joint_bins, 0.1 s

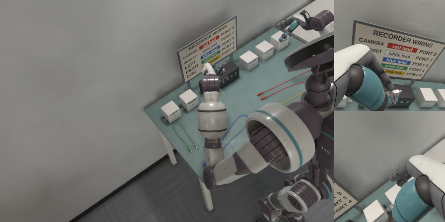R joints 12 39 19 118 45 -74 69, 630 -459 328, 44 59 -67, 70 -70 -16, 119, tips 21 -14 152, 30 130 154, 6 130 155. L joints 29 18 -21 126 29 -75 64, 619 -12 334, 12 -74 -66, -99 -16 0, 0, tips 23 -44 153, 25 -68 155, 9 -56 79. Torso joints 553. Base. Camera -343 649 1560, 59 -18 -79, -51 -84 -19

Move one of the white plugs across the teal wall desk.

128 128 128 128 128 128 128 255 128 128 128 128 128 128 128 128 128 124 123 122 124 116 131 130 0 128 127 127 128 130 127 128 128 128 128 128 128 128
